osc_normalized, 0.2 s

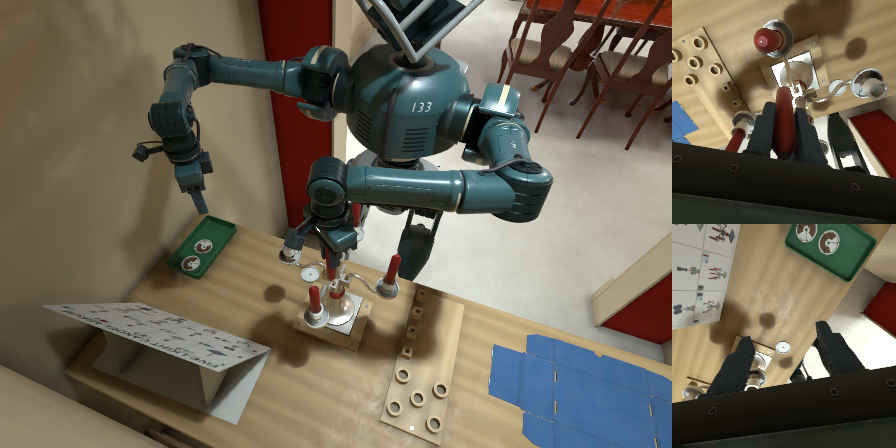R 437 -339 361, 0 -1 -100, -74 -67 1, 66. L 463 1 359, 1 3 -100, -51 -86 -3, 20. Base. Camera 840 176 961, -59 -26 -77, -41 91 1

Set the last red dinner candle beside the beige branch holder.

[0.000, 0.000, 0.000, 0.000, 0.000, 0.000, -0.21, 0.074, 0.296, -0.098, -0.009, 0.002, 0.201, 0.75, 0.000, 0.000, 0.000]
